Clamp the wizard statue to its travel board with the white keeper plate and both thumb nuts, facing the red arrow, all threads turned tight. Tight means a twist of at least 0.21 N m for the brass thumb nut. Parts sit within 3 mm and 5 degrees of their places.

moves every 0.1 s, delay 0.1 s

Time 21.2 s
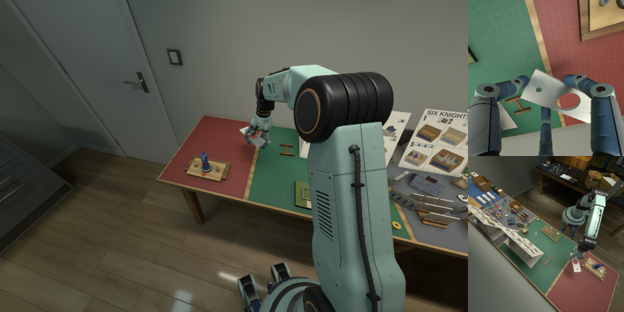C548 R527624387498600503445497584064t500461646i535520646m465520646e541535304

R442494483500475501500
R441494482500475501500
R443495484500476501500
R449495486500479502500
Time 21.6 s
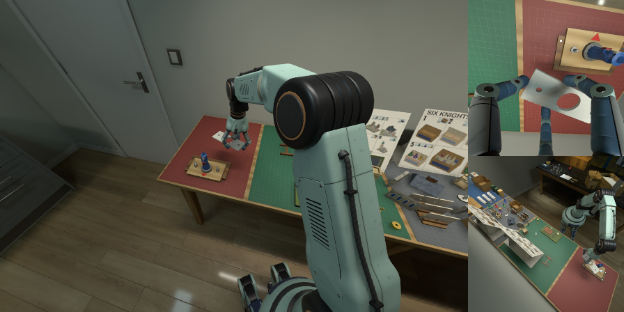C548 R500622379497600502418497557064t500461646i535520646m465520646e532534301

R456496487500482502500
R466502490500485501500
R474509493500488501500
R483517496500493501500
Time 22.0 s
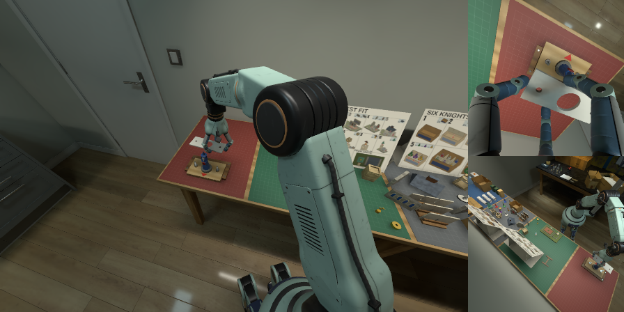C548 R481621374496600501405496532064t500461646i535520646m465520646e524536300

R491522497500497501500
R498517499
R500508500500500500500
R500503500
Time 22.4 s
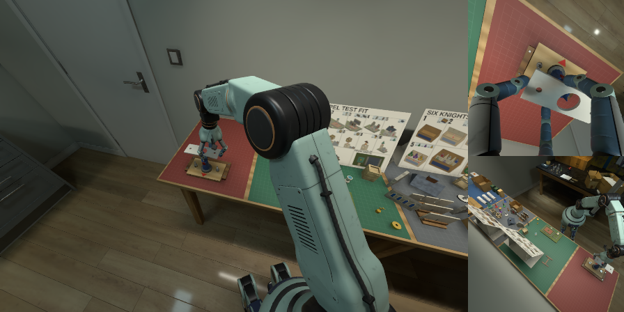C548 R476629372495600500403495525064t500461646i535520646m465520646e522538301

hold
hold
hold
R502506500500500501500
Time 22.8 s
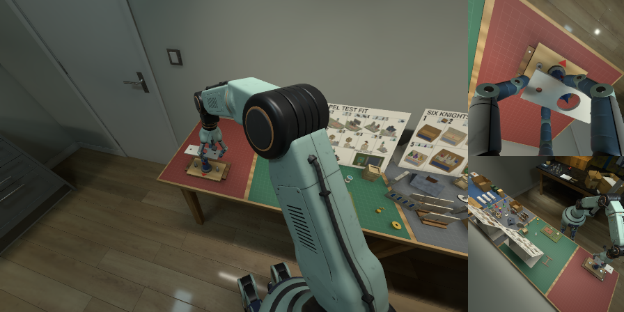C548 R476629372495600501403495525064t500461646i535520646m465520646e521539301

R503513500
R502519499
R501524499
R500524499
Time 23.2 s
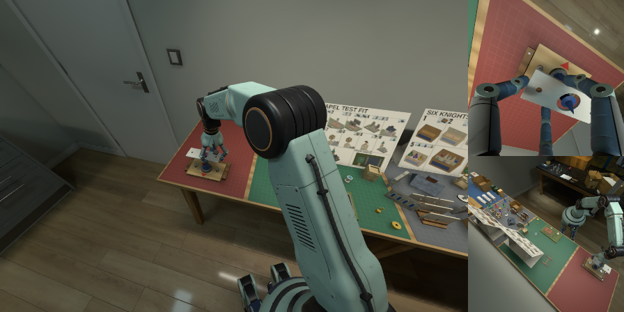C548 R477636372495600500403495525064t500461646i535520646m465520646e521540302

R500522500
R500520500
R500520500
R500514500i490496498m510496498
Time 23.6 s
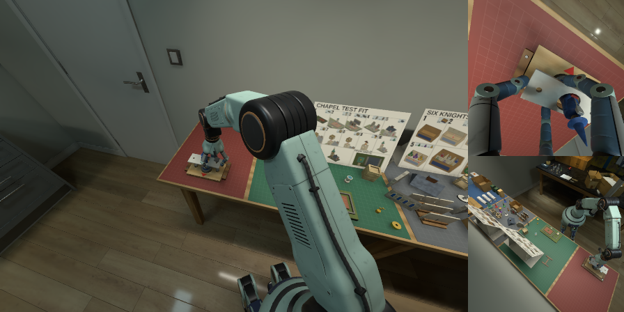C548 R477646372495600500403495525064t500461646i535520646m465520646e520543305

R500507500
hold
R500501499
hold
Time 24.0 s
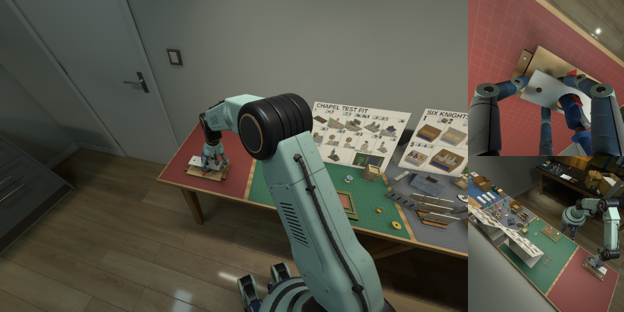C548 R477649372495600500403495525064t500461646i535520646m465520646e519545306

R500500500
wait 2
R500503500
R501507501
R501509501
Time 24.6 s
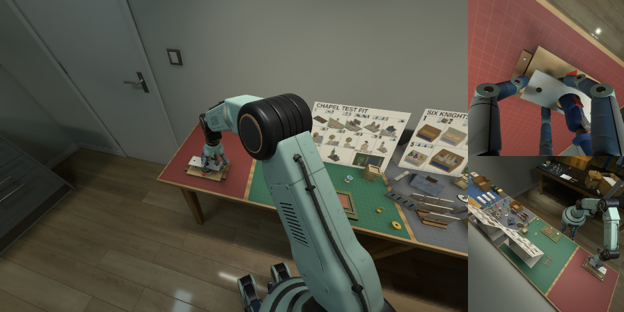C548 R477650372495600500403495525064t500461646i535520646m465520646e519545306

R500509500
R500509499
R500509500
R500509500
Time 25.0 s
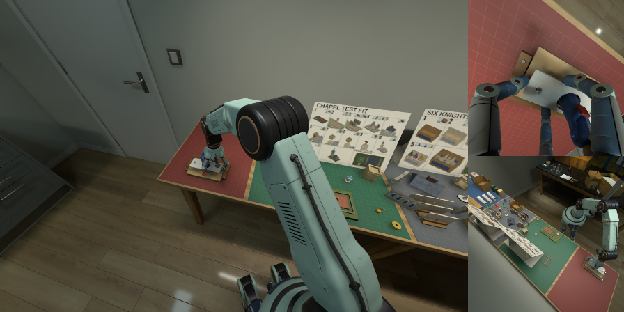C548 R477654372495600500403495525064t500461646i535520646m465520646e518546308

R500507500
R500504500
hold
hold
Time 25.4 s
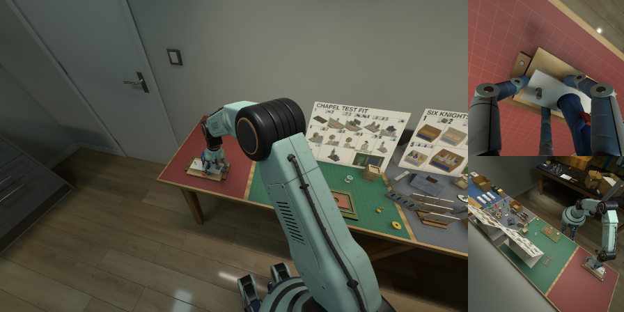C548 R477657372495600501403495525064t500461646i535520646m465520646e518548308

hold
Rt500503500i495498499m505498499
Rt500501500i499500500m501500500
Rt500498500i502501500m498501500
Rt500496500i504502500m497502500
Rt500491500i507504500m493504500
hold
Ri504502500m496502500
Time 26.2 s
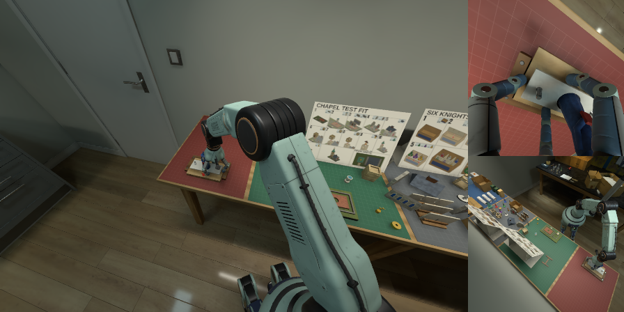C548 R477657372495600501403495525076t500454646i540523646m460523647e518548308

hold
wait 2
R500492500t500512500i490494500m510494500
R500482500
R502468499t500512500i490494500m511494500
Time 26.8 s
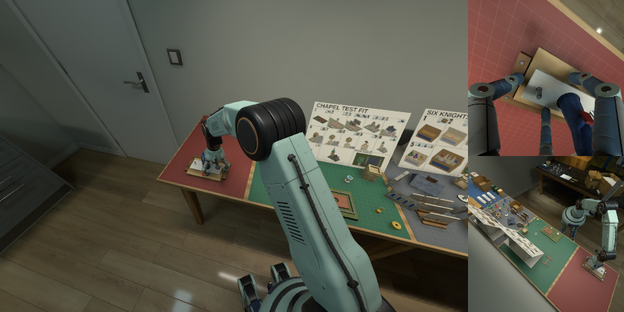C548 R477655372495600500403495525078t500454646i541523646m459523647e518547308

R507457498500501500500t500503500i497498500m503498500
R518456494500504500500t500504499i495497499m506497499
R530463489500506500500t500504500i496498500m504498500
R541475485499508500500i496498500m504498500
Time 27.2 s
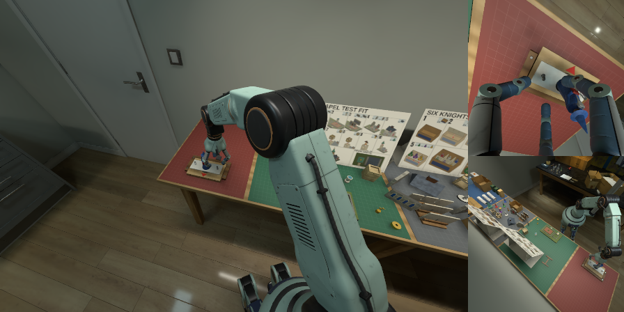C548 R481639371494600501404494527056t500464646i532518646m469518647e523538302

R548488482499509499500t500499500i499500500m501500500
R553496481499509499500t500503499i495497498m506497498
R555499480499510499500t500502500i498499500m501499500
R558500479499511499500t500503500i497498500m503498500
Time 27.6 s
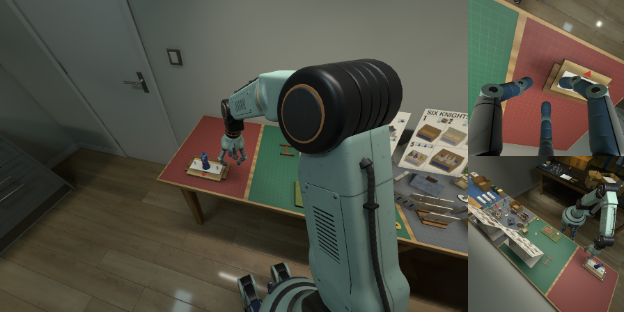C548 R501632363495600501408494539048t500467646i528516646m473516646e534527292

R558500479498511499500t500505499i494496499m506496498
R556500479498510499500t500501500i499499500m502499500
R556500480499510499500t500498501i502501501m497502501
R557500479499510499500
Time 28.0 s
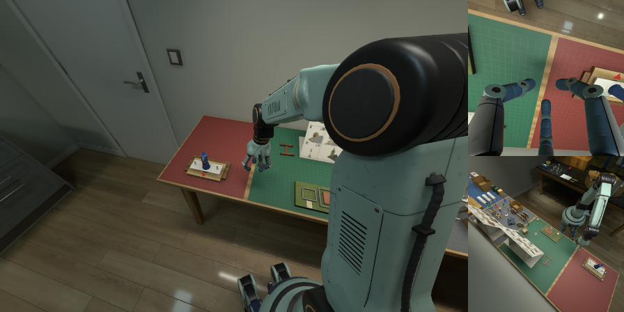C548 R526632354495600501416495554037t500472645i523513645m478513645e543520284

R556500479499510498500
R556500480499511498500
R558500480499511499500
R557500480499510499500
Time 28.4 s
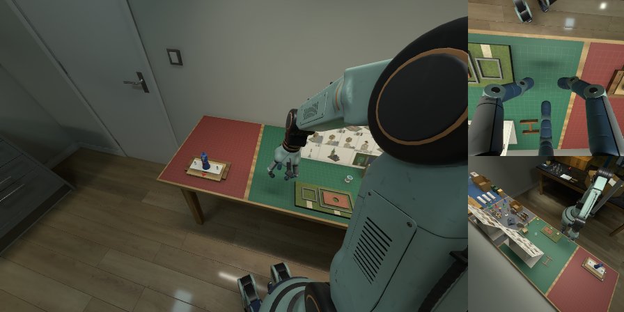C548 R552632345496600501426496567045t500469647i526515647m473516647e550516276

R556501480499510498500
R556501480499510498500
R557500480499511498500
R557500480499511498500
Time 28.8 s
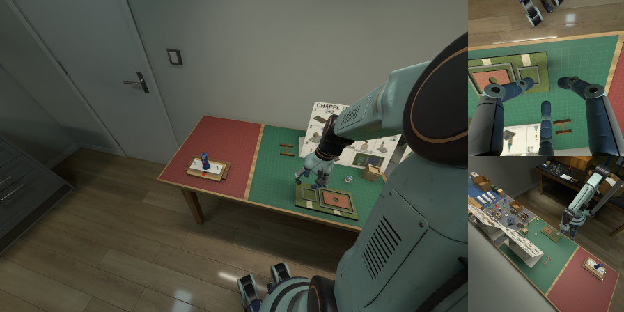C548 R577632336496600501437497578046t500469647i526515647m473516647e554515273

R558500480499510499500
R557500480500510499500
R558500480499511498500
R557501480499511498500
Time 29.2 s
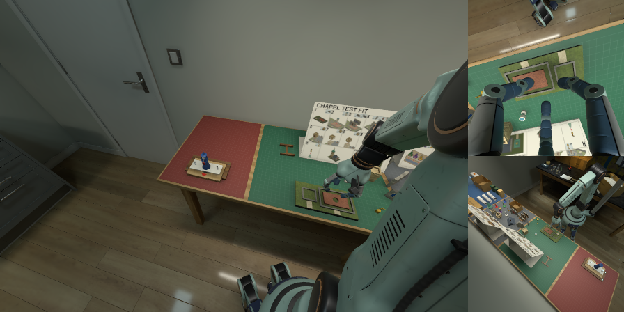C548 R602632327497600501450498587046t500469647i526515647m473516647e561515274

R559501480499511498500
R558501480499510498500
R557500480499510499500
R557500480500510499500
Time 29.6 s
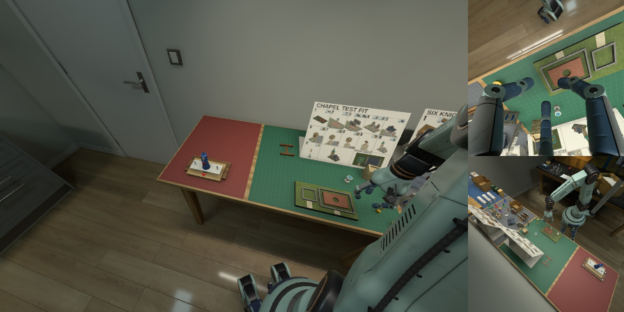C548 R627632318498600500465499594046t500469647i526515647m473516647e572518276

R556502481500510498500
R552507482499510498500
R546513485499508499500
R536524488500506499500
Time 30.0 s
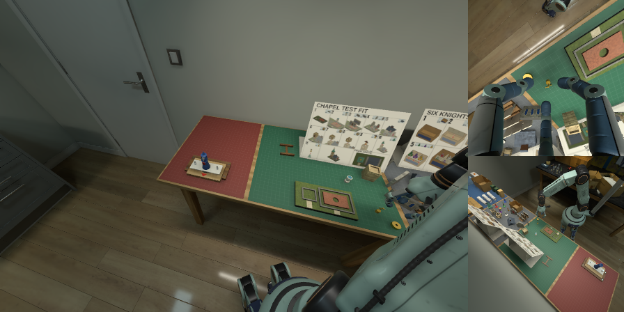C548 R651633310499600500480500598046t500469647i526515647m473516647e586523277

R524533492500504499500
R513536496500503499500
R505534498
R501522499
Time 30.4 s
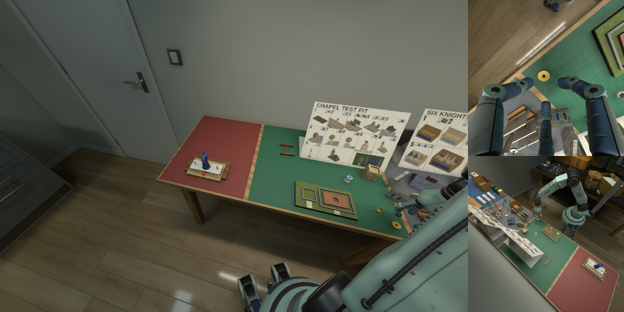C548 R663646306499600500487500599046t500469647i526515647m473516647e599531280

R500510500
hold
R500501500
R500501500
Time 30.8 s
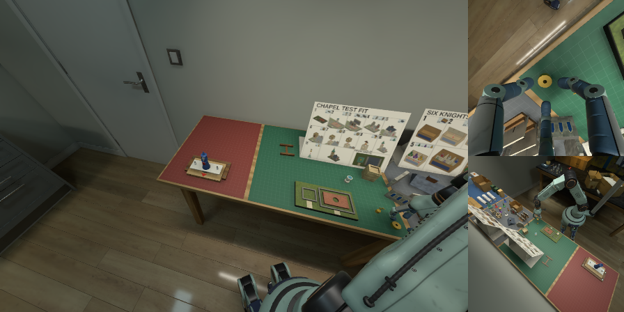C548 R663652306499600500487500599046t500469647i526515647m473516647e601533281

hold
hold
hold
R500505500t500503499i497498499m503498499
R500512499t500506499i493496498m507496498
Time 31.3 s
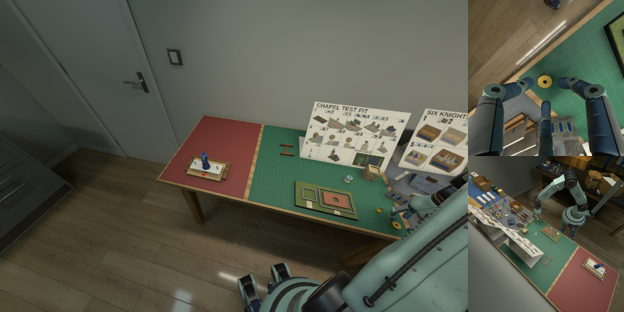C548 R663652305500600500487500599046t500469647i526515647m473516647e602533281

R501516499t500502499i498499499m502499499
R500517500t500504499i495497499m505497499
R500516500t500498501i503502501m497501501
R500512500
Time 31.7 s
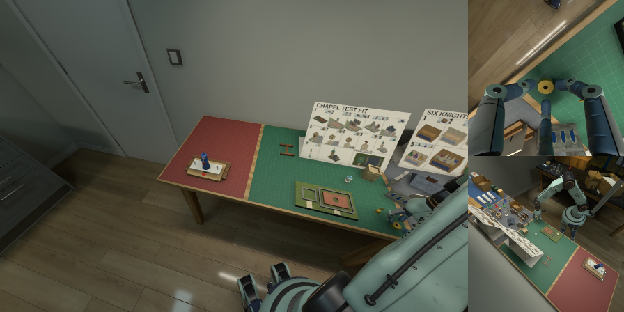C548 R663658305499600500487500599037t500473646i522513645m477513645e604536283

R500506500m497502501
hold
R500501499
hold
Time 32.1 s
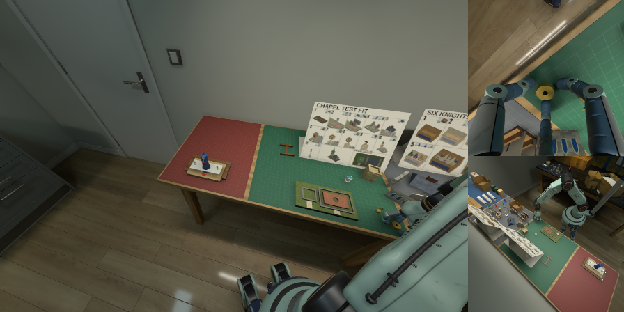C548 R663662305500600500487500599041t500471647i525514646m475514646e606538283

R500500500
hold
Rt500505500i497498500m503498500
hold
Rt500505500i496498500m504498500
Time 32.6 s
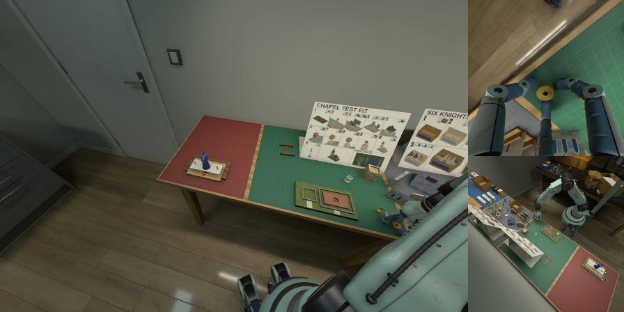C548 R663662305500600500487500599038t500474647i524514646m476514646e606538283

Rt500505500i496498500m504498500
Rt500505500m504498500
Rt500505500i496498500m504498500
Rt500500499m499500500
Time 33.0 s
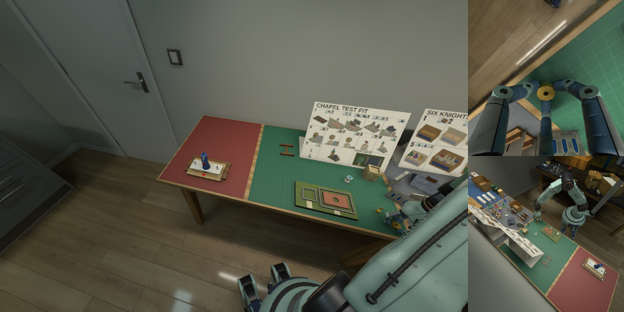C548 R663662305500600500487500599028t500479647i520511646m480512646e606538283

Ri496498500m499500500
Rt500502499i499500500m501499499
Rt500507499i496497498m506496498
Rt500507498i495497497m507496497
Rm506496498
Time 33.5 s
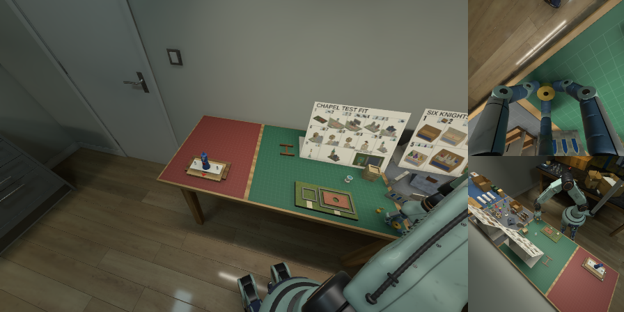C548 R663662305500600500487500599026t500480647i518510646m480511646e606538283

Rt500506498i494496497m507496497
Rt500506498i493496497m508495497
hold
hold
